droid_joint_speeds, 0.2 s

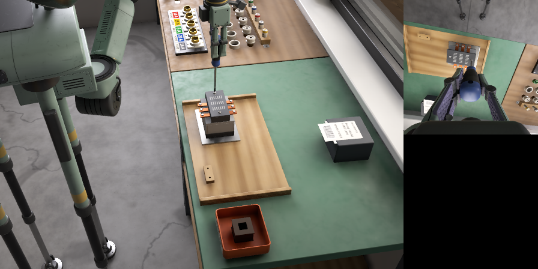R joints -64 124 57 103 47 108 -57, 586 -17 278, 0 0 -100, -1 100 0, 31. Torso joints 603. Base. Camera 219 -1094 1012, 20 69 -69, 96 -30 -1

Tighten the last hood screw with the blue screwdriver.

[-0.01, 0.01, 0.01, -0.02, 0.01, 0.01, -2.22, 0.82, 0.000, 0.000, 0.000, 0.00]
